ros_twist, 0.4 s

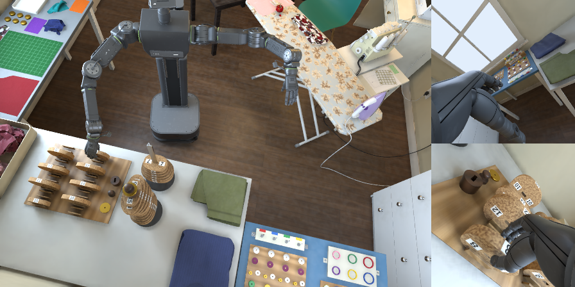R 674 -391 91, -13 -10 -99, 96 -25 -10, 27, tips 13 19 104, 18 59 105, 3 59 105, -11 60 102, -23 61 92. L 504 628 449, 21 1 -98, -98 -5 -21, 81, tips 13 10 103, 18 -89 104, 3 -90 105, -11 -90 102, -24 -88 86. Base. Camera 1290 156 1569, -42 9 -90, 3 100 8

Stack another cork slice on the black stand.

right_twist: {linear: {x: 0.000, y: 0.000, z: 0.000}, angular: {x: 0.00, y: 0.00, z: 0.00}}
right_gripper: {position: 0.016}
right_thumb: {thumb_x: 0.000, thumb_y: 0.010, thumb_z: 0.000}
right_index: {index_x: 0.000, index_y: -0.018, index_z: 0.000}
right_middle: {middle_x: 0.000, middle_y: -0.020, middle_z: 0.000}
right_ring: {ring_x: 0.000, ring_y: -0.018, ring_z: 0.000}
right_little: {little_x: 0.000, little_y: -0.016, little_z: 0.000}
left_twist: {linear: {x: 0.000, y: 0.000, z: 0.000}, angular: {x: 0.00, y: 0.00, z: 0.00}}
left_gripper: {position: 0.081}
left_thumb: {thumb_x: 0.000, thumb_y: 0.000, thumb_z: 0.000}
left_index: {index_x: 0.000, index_y: 0.000, index_z: 0.000}
left_middle: {middle_x: 0.000, middle_y: 0.000, middle_z: 0.000}
left_ring: {ring_x: 0.000, ring_y: 0.000, ring_z: 0.000}
left_little: {little_x: 0.000, little_y: 0.000, little_z: 0.000}
cmd_vel: {linear: {x: 0.000, y: 0.000}, angular: {z: 0.000}}
